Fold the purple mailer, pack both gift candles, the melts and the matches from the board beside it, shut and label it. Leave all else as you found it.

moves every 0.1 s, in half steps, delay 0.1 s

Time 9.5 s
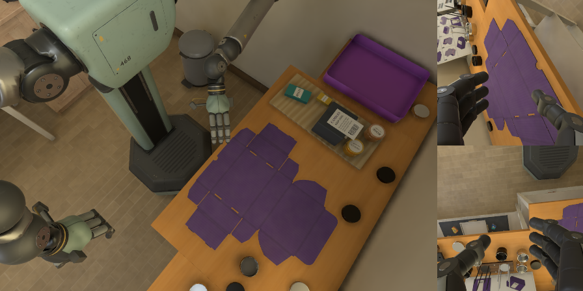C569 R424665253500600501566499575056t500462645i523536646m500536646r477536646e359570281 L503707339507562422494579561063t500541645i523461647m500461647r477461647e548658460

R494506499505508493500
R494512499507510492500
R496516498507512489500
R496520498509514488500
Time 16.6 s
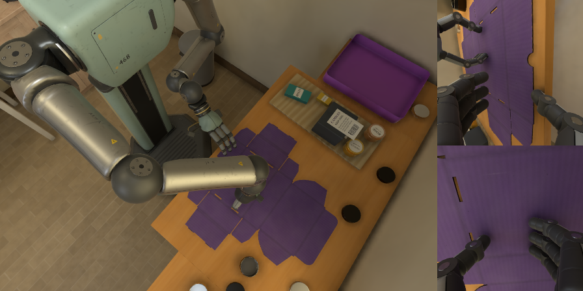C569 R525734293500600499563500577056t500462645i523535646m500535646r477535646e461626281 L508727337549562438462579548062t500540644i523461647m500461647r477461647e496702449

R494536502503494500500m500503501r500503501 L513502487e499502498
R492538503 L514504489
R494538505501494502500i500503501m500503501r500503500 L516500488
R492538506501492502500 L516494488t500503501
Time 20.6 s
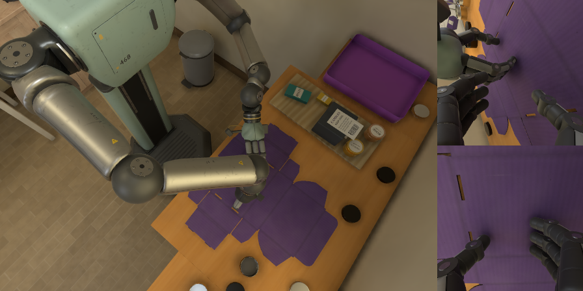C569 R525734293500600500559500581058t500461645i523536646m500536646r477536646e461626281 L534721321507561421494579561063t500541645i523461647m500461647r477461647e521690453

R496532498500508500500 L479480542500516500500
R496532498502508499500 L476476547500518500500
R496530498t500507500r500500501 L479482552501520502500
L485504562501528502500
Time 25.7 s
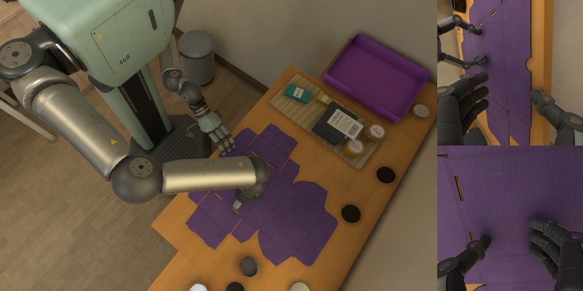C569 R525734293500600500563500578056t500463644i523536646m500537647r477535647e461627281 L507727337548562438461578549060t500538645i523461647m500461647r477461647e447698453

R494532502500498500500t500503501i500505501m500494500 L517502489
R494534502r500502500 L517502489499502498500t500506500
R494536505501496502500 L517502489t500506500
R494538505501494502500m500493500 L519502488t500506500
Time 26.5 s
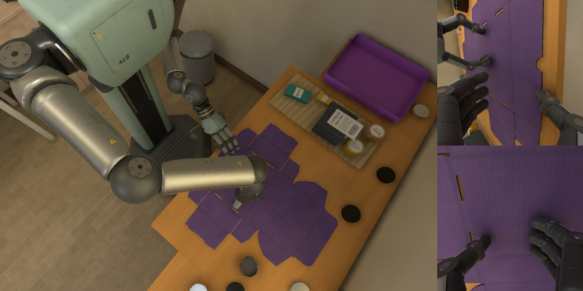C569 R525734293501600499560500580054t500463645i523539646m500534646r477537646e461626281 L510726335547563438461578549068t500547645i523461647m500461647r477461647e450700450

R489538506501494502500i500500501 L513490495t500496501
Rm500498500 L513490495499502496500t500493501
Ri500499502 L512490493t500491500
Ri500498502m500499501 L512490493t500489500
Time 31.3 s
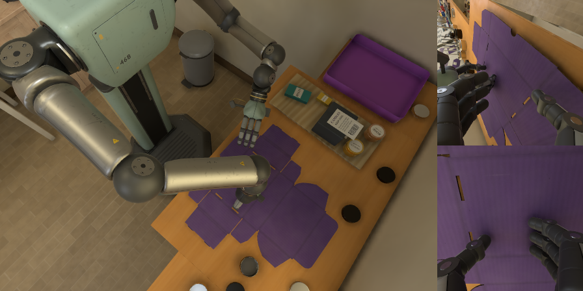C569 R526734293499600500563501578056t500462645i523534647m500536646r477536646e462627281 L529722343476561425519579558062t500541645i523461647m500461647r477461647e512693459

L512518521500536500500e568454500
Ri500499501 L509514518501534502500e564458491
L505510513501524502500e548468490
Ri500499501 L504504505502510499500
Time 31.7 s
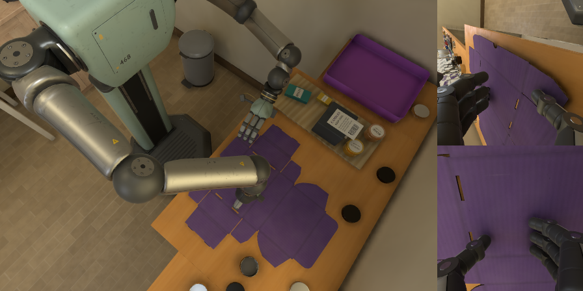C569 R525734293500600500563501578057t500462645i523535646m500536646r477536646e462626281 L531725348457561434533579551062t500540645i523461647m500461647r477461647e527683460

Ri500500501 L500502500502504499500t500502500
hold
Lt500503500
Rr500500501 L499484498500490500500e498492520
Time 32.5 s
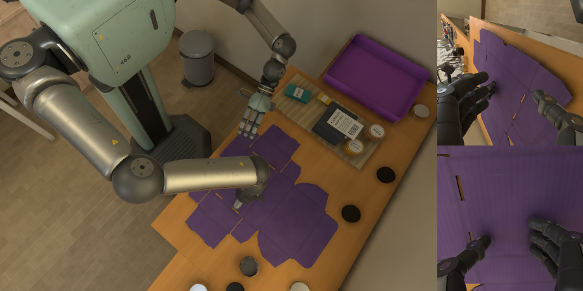C569 R525734293500600500563500578056t500463645i523535646m500536647r477536647e461627281 L529717349468562428525579557064t500542645i523461647m500461647r477461647e528678468

Ri500502501 L434474491500462500500
L431482490498464501500
Rt500504501 L436488489498462501500
Ri500503501 L447494488499462498500
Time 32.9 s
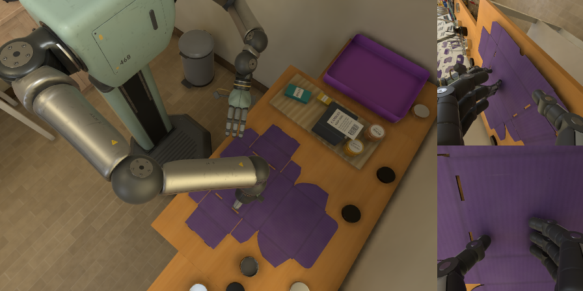C569 R525734293500600500563500578056t500463645i523535647m500537647r477536647e461627281 L516711347489561422508579561063t500542645i523461647m500461647r477461647e516682475

L462502484499462498500
L475510481500462500500
Rt500503501m500497500 L482514481500462500500
Ri500504501 L488518481499464498500
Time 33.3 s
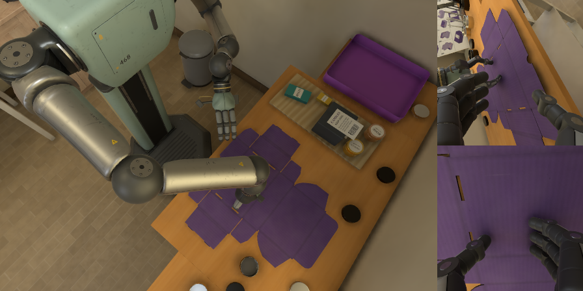C569 R525734293500600500563500578056t500463645i523535647m500537647r477536647e461627281 L509712344512561422490579560063t500542645i523461647m500461647r477461647e493692475

L494522482500464497500
L499524483502464499500
L499526483502462499500
Ri500505501r500499500 L501532482500462497500
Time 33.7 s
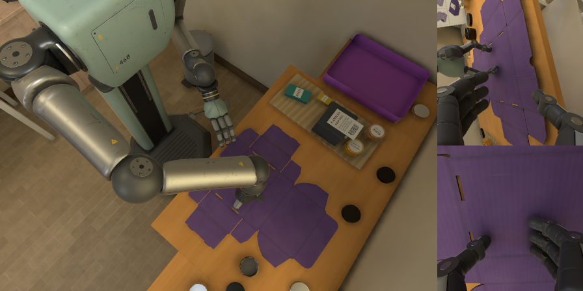C569 R525734293500600500563500578056t500463645i523535647m500536647r477536647e461627281 L507716341531561428474579555063t500542645i523461647m500461647r477461647e455696465

L501538482502466496500
L502540483503472498500e459494451
Rt500502501 L504538489e497504480
Rm500497500 L506532495
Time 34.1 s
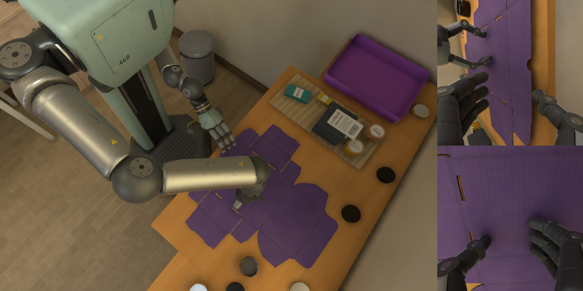C569 R525734293500600500563500578056t500463645i523535647m500536647r477537647e462627281 L507724338547562437463579549063t500542645i523461647m500461647r477461647e436693451

Rt500501500i500505501 L506518498500498500500
hold
Rm500497500r500498500 L502504496500500500500t500503500
hold
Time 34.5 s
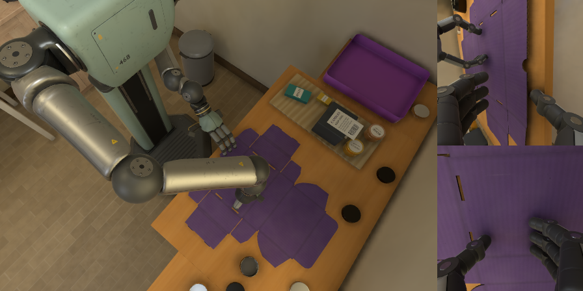C569 R525734293500600500563500578056t500463645i523535646m500536647r477536647e461627281 L508727338548562438462579549060t500539645i523461647m500461647r477461647e437694450

Rt500501501i500506501 L505502496t500504501
L511502494500502500500t500505501
R494532502500500500500 L517502489
R492534503500498500500 L519504488500502500500t500505500
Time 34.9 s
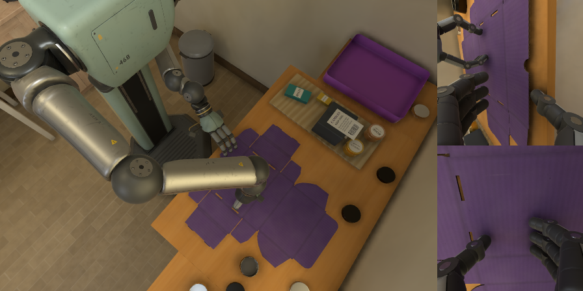C569 R525734293500600500563500578056t500463645i523535646m500536647r477536647e461627281 L509727337548562437463579549061t500539645i523461647m500461647r477461647e437695450

R492536503501496502500t500501501i500507501 L519504488500504500500
R491536505t500500501 L520504490t500506500
R491538505501494502500 L521502488499502498500
R489538506 L521498488t500505501
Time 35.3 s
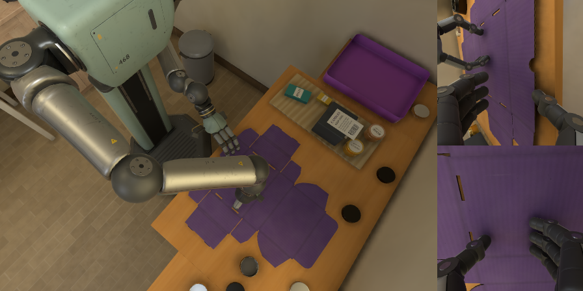C569 R525734293500600499562500579055t500463645i523536646m500536646r477536647e462627281 L511727336546563437463578550063t500542644i523461647m500461647r477461647e440696448

R489538506501494502500r500499500 L520494490
L518492491t500501502
R488538504501496502500i500502502m500499501 L515492490t500498502
R487538505503494500500 L515492490t500495501
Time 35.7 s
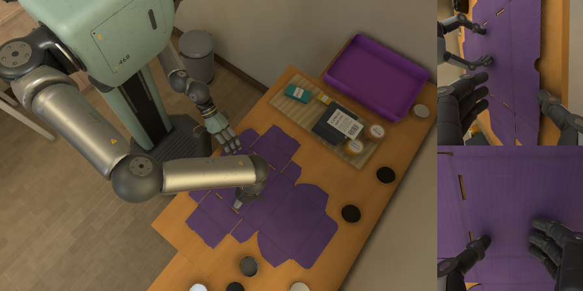C569 R525734293500600499560500580054t500463645i523540646m500535646r477535646e462627281 L512725335545563437462578550071t500549645i523461647m500461647r477461647e441697447

Ri500500502m500500501r500501500 L515492490t500492501
Ri500499502 L515492490t500489501
R489538506t500499502i500498502 L511494491t500488500
Ri500497502m500501501 L511492491t500486500
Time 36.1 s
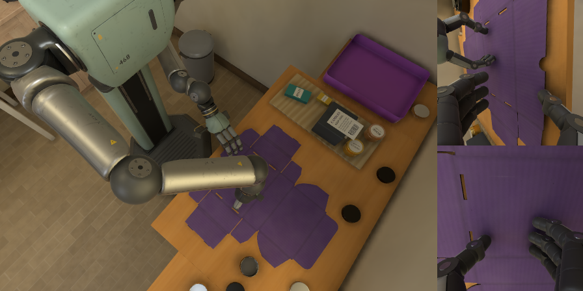C569 R525734293501600500558500581054t500463645i523540647m500534647r477535646e461626281 L513724335545563437462577551072t500550645i523461647m500461647r477461647e441697445

Ri500497501 L513492490t500485500
Ri500496501m500502500 Lt500484500
R488540504501498502500i500496501 Lt500483499
Ri500495501m500503500 L513494487t500482499
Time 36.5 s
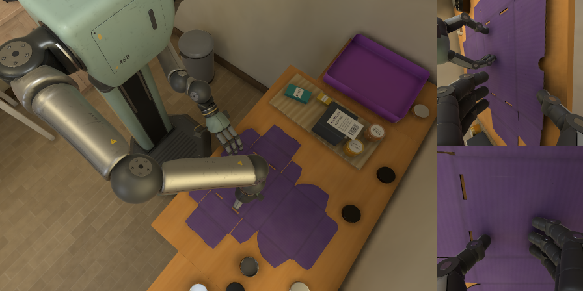C569 R525734293501600499559500581054t500462645i523540647m500534647r477535646e461626281 L513723335545564437462577551070t500548645i523461647m500461647r477461647e441697445

Ri500494501m500503500 Lt500481499
Rm500503500 L513494487t500481499
Rt500500501i500494501 L512492486t500482499
Ri500493500 L513492485t500482499
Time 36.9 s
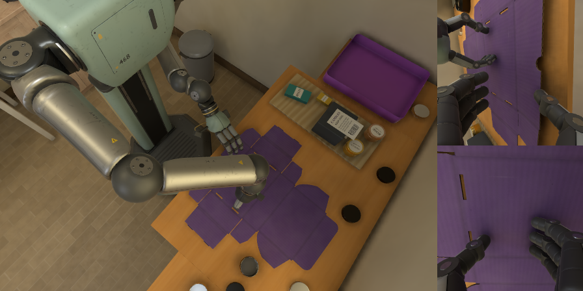C569 R525734293500600499559500581057t500462645i523539647m500536647r477535646e462626281 L513723335545564438462577551065t500544645i523461647m500461647r477461647e441697444

L513492485t500483498
Rt500501500m500500501 L512492483t500483498
Ri500493501m500500501 L512492483
R485538504m500500501 L512490483
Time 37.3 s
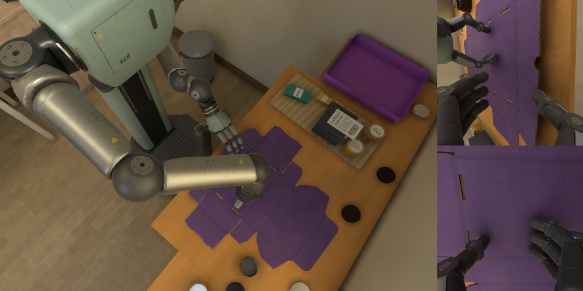C569 R525734293500600499558501581058t500460645i523537646m500536646r477535646e462626281 L514721335545564438462577551062t500540645i523461647m500461647r477461647e441697443

Rt500501500i500495501 L514490482496502495500t500486499
R487538503501500502500t500504500i500497500m500498500r500499500 L512490480496504495500
Rt500508500i500496500m500496500r500497500 L514488479493506495500
R488538501501502502500t500509500 L514486479493506495500t500487500
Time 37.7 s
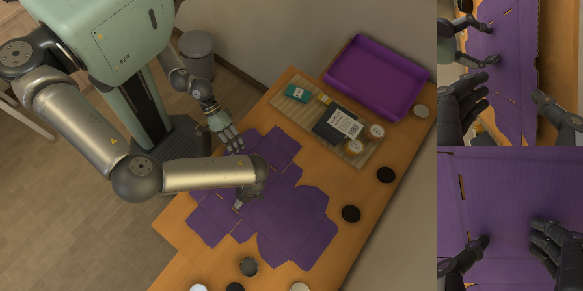C569 R525734293501600499559500581058t500460645i523537646m500536646r477535646e461626281 L514720334544564437463577552061t500540644i523461647m500461647r477461647e441698442

Rt500509499m500496500r500497500 L516486478493506495500
L516486475495510497500t500488500
Rt500508500r500499500 L519484472496514495500t500490500
Rt500507500m500496500 L524482466495520497500t500493500
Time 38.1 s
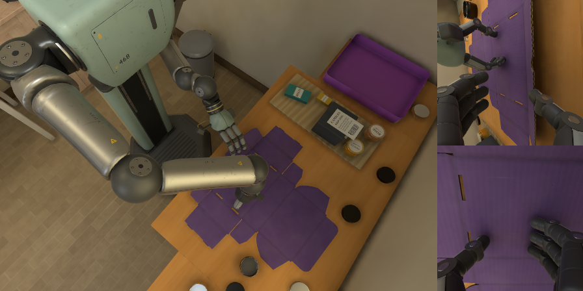C569 R525734293501600499559500580058t500461644i523538646m500536646r477533646e461627281 L516716333540563434466577554056t500535645i523461647m500461647r477461647e445699442

Rt500506500i500496500 L526482462495524497500t500496500
Rm500497500r500501500 L524488463496526498500t500500501e557516491
L524490466496524498500t500503501e550516473
Rt500506500 L523496472499524498500t500504501e551514458
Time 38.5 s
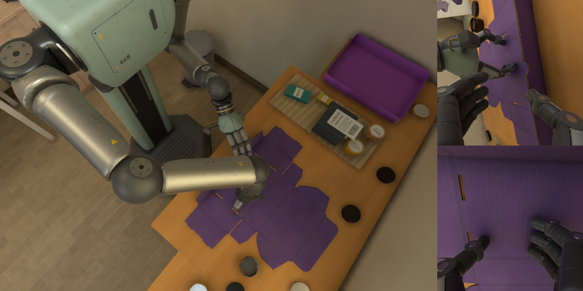C569 R525734293501600500559500580058t500461644i523538646m500537646r477533646e461627281 L521712326530562427476578557053t500532645i523461647m500461647r477461647e456703442

R488536501501502502500 L528504471499526498500t500505500e570514450
L531512468500528500500t500505500e590512450
R491536502501504502500 L536522474501530502500t500506500e595506456
R493534501501506502500 L543530490501532502500t500507500e595500472
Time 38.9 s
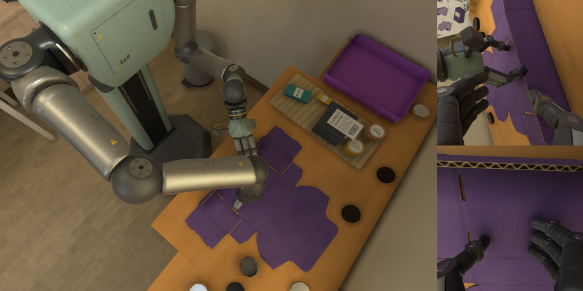C569 R525734293501600500560500580058t500461644i523538646m500537646r477533646e461627281 L526713320516561423488579560057t500536645i523461647m500461647r477461647e471706432

R494532499501506502500 L546534500500526500500t500507500e580496486
R494530499501506502500 L542536502500514500500t500508500e548498496
R494528499500506500500 L532532498t500508500
L525526496t500510501
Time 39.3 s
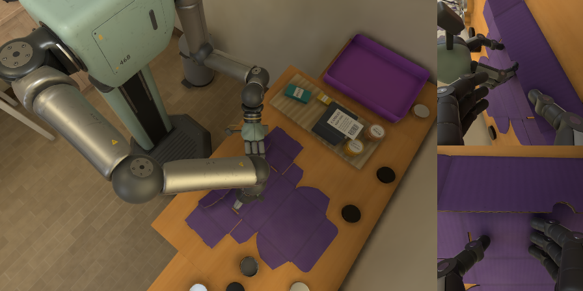C569 R526734293501600500562500578057t500462644i523537646m500537646r477534646e461627281 L533719320504561421497579561056t500535644i523461647m500461647r477461647e486706428

R490528500501502502500r500499500 L512516506502504499500t500514502
Rt500503500r500499500 L501502527502510499500t500517502e530494532
Ri500497500 L491490543500516500500t500519502e555488564
Rt500503501i500497501 L482482552499520498500t500517501e567480579
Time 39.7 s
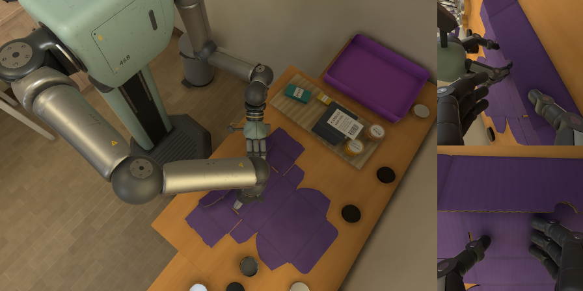C569 R526734292501600500563500578057t500463644i523537646m500537646r477534646e461627281 L533719323500562421499579562061t500539645i523461647m500461647r477461647e490705431

R491528502t500503501 L483488559499524498500e572472586
L489506567500530500500t500505500e574460592
L499522570500536500500t500498500e578450586
L508530559500538500500t500492500e580444567
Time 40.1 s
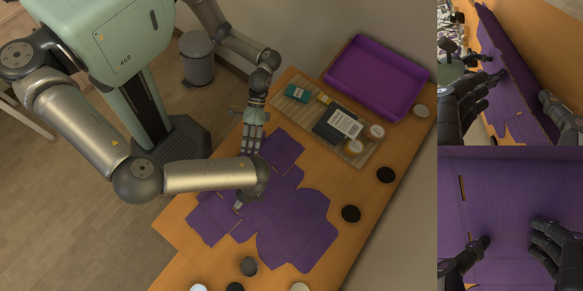C569 R526734293500600500563500578057t500462644i523537646m500536646r477534646e461627281 L530718336486561422511579560073t500552645i523461647m500461647r477461647e504699449

L513530549500538500500t500490500e582444543
Rt500503501m500498501r500501501 L514524535500538500500e578448518
L511518524501538502500e573452499
L509514518501534502500e566456487
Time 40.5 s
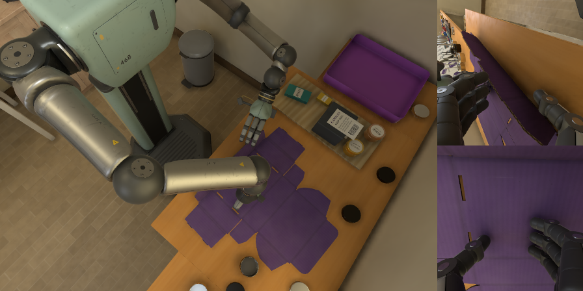C569 R526734293500600500563500578057t500462644i523537646m500536646r477534646e461627281 L532724346464561429528579554065t500543645i523461647m500461647r477461647e521688459

Rr500501500 L508510514502526499500e550466486
Rt500502500i500499500m500499500 L503504508502514499500e527482492
hold
Rt500501500
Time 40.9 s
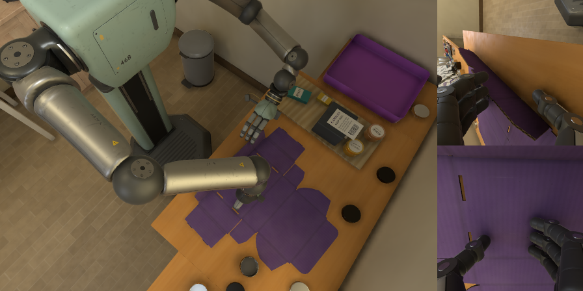C569 R526734293500600500563500578057t500462644i523537646m500536646r477534646e461627281 L533726348454562436537579550064t500542645i523461647m500461647r477461647e531681458

Rt500502501
Rt500503501i500498501m500498501
Rt500504501 L500500497
L511498494500508500500e522486483
L521498491500518500500e544472465
Rt500503500 L529496488500522500500e554462455
